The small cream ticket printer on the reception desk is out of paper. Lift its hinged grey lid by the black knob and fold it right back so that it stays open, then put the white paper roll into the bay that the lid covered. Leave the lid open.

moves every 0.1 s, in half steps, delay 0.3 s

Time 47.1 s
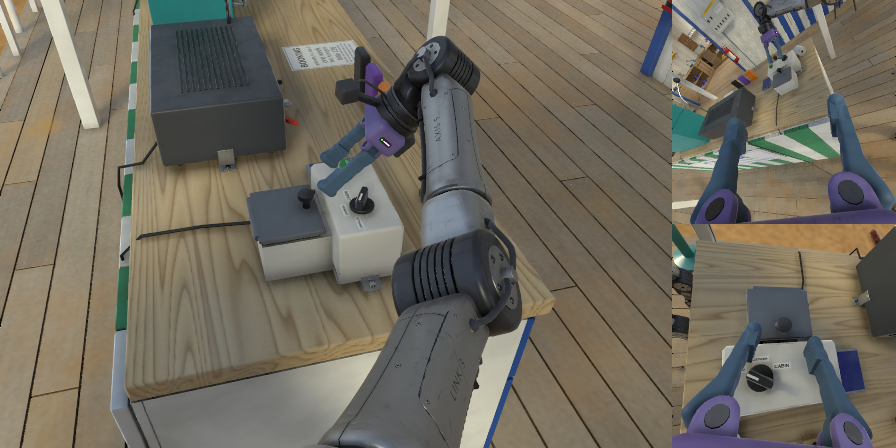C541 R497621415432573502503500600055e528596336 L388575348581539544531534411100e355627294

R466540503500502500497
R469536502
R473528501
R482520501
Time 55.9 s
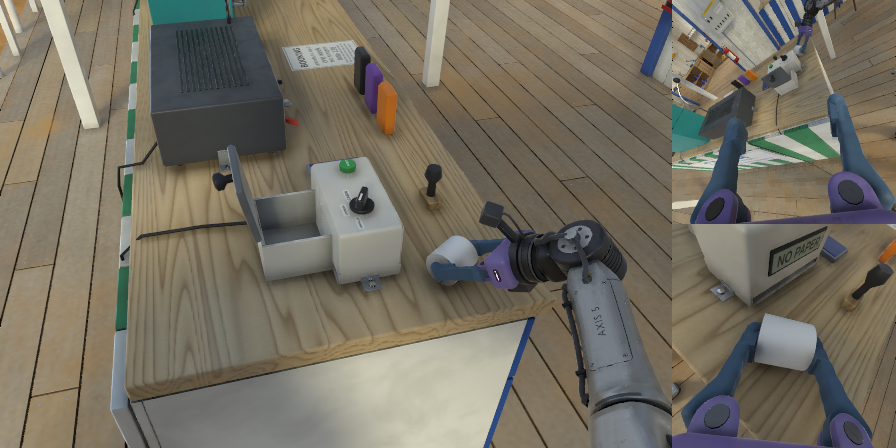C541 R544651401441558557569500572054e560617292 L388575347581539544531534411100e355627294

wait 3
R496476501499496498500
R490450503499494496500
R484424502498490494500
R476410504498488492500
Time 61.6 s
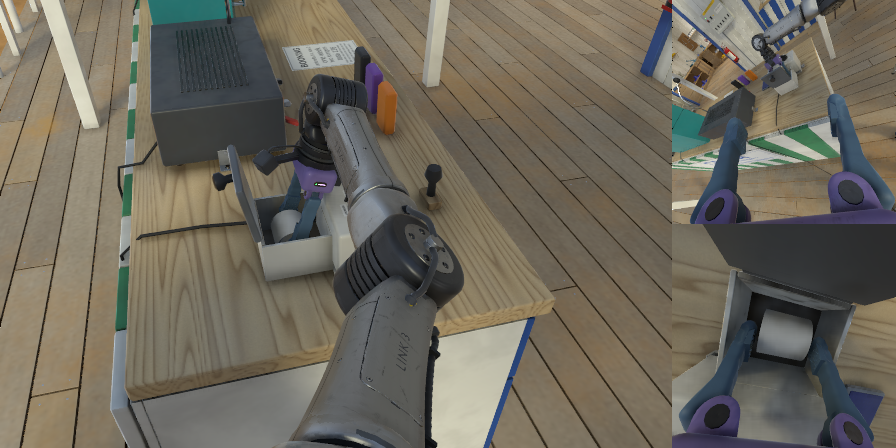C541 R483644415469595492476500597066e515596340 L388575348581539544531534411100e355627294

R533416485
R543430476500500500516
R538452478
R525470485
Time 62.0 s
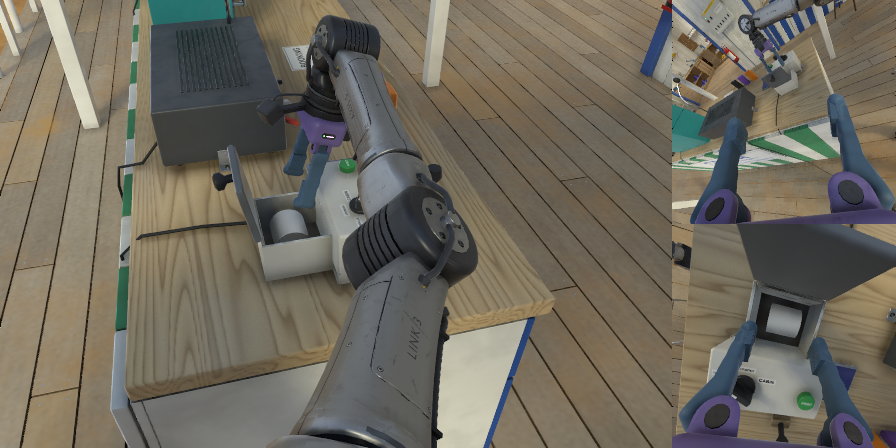C541 R486626415469595493476500597066e517588341 L388575348581539544531534411100e355627294

R511486493
hold
hold
hold
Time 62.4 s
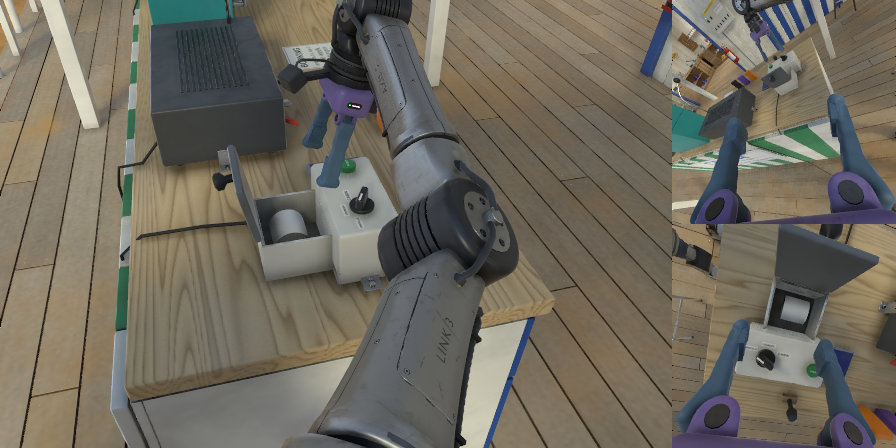C541 R495612410469595493476499597082e525585339 L388575347581539544531534411100e355627294

hold
hold
hold
hold
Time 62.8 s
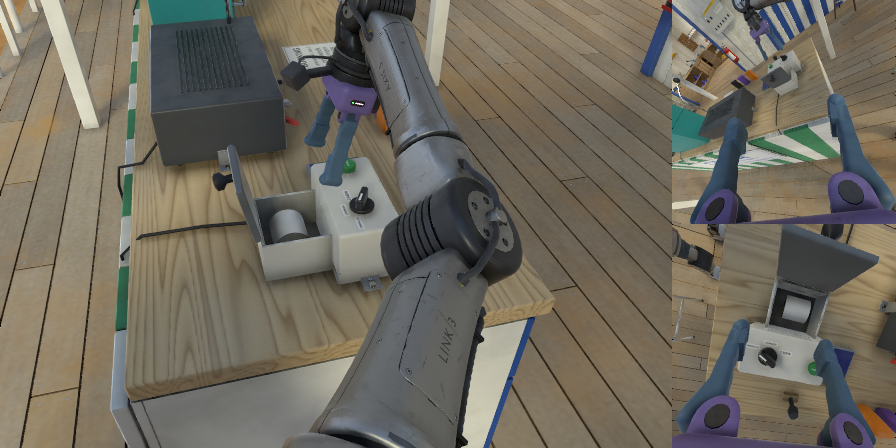C541 R495612410469595493476500597082e525585339 L388575347581539544531534411100e355627294

hold
hold
hold
hold
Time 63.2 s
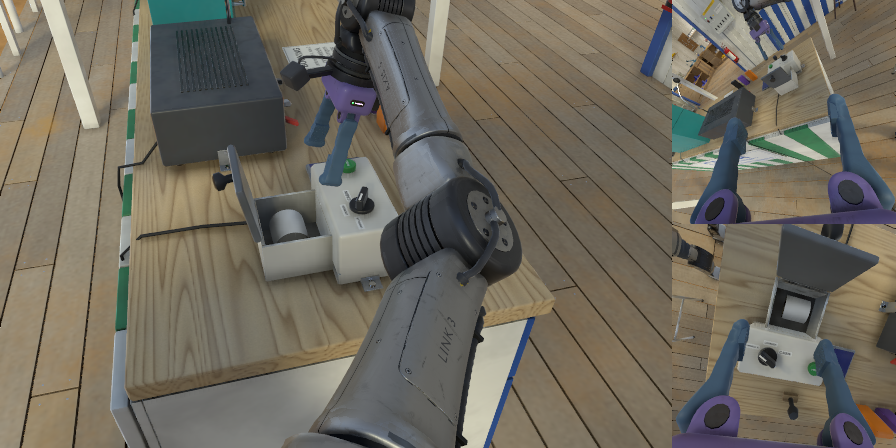C541 R495612410469595493476500597082e525585339 L388575347581539544531534411100e355627294

done
